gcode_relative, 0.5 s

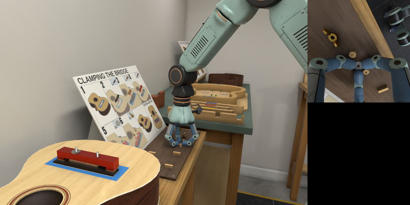R 410 -165 -2, 0 0 -100, -44 90 0, 14, tips 0 -15 132, 13 7 132, -13 7 132. Base. Camera 225 628 354, 33 -91 -24, -94 -35 2

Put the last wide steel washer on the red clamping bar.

G91 G1 X0.6 Y3.0 Z40.4 A0.0 B0.0 C-1.5 S0.0
